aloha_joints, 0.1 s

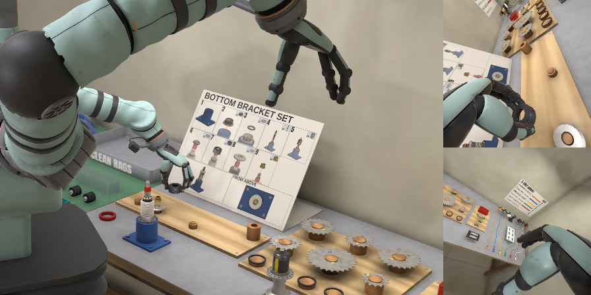R joints 49 131 -22 105 150 -87 38, 331 -429 588, 0 0 -100, 100 0 0, 81, tips 13 -10 103, 18 89 104, 3 90 105. L joints 29 65 -43 69 114 -45 -34, 488 438 79, 0 1 -100, -83 56 0, 29, tips 13 -18 105, 20 -59 106, 6 -59 105. Torso joints 373. Base. Camera -165 -1240 858, 40 85 -35, 91 -41 5
[0.504, 1.139, -0.758, 1.213, 1.993, -0.793, -0.597, 0.35, 0.013, -0.018, 0.105, 0.020, -0.059, 0.106, 0.006, -0.059, 0.105, 0.852, 2.281, -0.379, 1.830, 2.610, -1.512, 0.656, 1.00, 0.013, -0.010, 0.103, 0.018, 0.089, 0.104, 0.003, 0.090, 0.105, 0.373, 0.000, 0.000, 0.000]

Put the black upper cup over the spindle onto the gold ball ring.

[0.466, 1.294, -0.795, 1.503, 1.883, -0.712, -0.369, 0.17, 0.014, -0.030, 0.103, 0.019, -0.052, 0.104, 0.005, -0.054, 0.103, 0.851, 2.280, -0.379, 1.829, 2.610, -1.512, 0.656, 1.00, 0.013, -0.010, 0.103, 0.018, 0.089, 0.104, 0.003, 0.090, 0.105, 0.373, 0.000, 0.000, 0.000]
